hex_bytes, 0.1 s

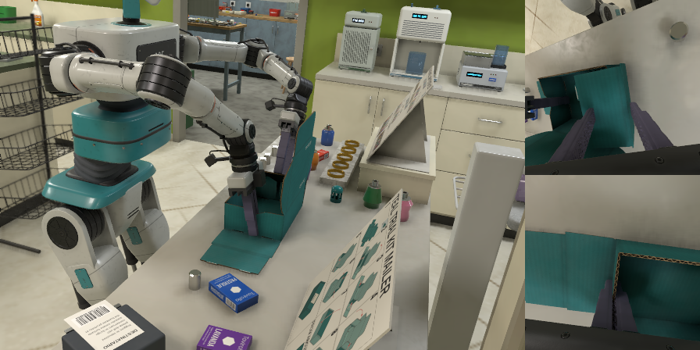R 24 598 1076, 20 98 -7, 32 0 95, 3. L 95 520 1295, -15 87 -47, 29 49 82, 64. Base. Camera 1415, 3 38 92, 100 -8 0

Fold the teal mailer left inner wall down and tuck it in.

800800800800800800FF28067CF84F7B57FC80F8D2800800800
